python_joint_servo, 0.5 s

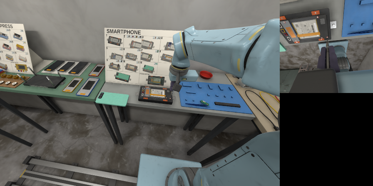R joints -7 -3 9 111 -24 86 -14, 384 96 102, 0 0 -100, 9 -100 0, 7. Torso joints 258. Base. Head 8 46. Camera 20 196 427, 69 10 -72, 14 -99 0
arm.servo_j([-0.117, -0.052, 0.165, 1.934, -0.427, 1.492, -0.246])
arm.gripper.move(0.007)
torso.move(0.258)
base.move(0.000, 0.000, 0.000)
head.move(0.141, 0.802)

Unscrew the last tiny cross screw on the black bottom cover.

arm.servo_j([-0.087, -0.044, 0.197, 1.927, -0.440, 1.498, 0.736])
arm.gripper.move(0.000)
